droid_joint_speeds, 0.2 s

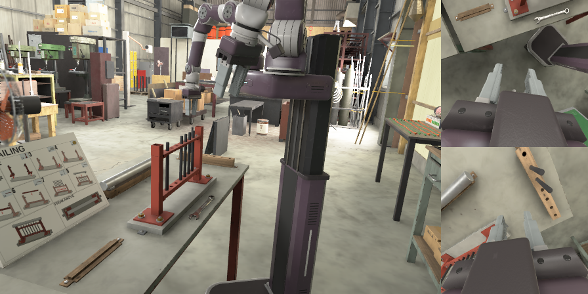R joints 58 36 40 88 3 16 -6, 256 -498 286, 1 0 -100, -81 -59 -1, 32. L joints 55 3 42 97 25 50 -131, 297 400 473, 18 -30 -94, -85 -52 0, 42. Torso joints 961. Base. Camera 490 1166 527, -23 -94 -24, -97 22 5

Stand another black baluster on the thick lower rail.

[0.57, 0.55, -0.09, -0.50, 0.01, 0.04, -0.29, 0.66, 0.00, 0.01, 0.00, -0.01, 0.00, 0.00, 0.00, 0.55, 0.000, 0.000, 0.000, 0.00]
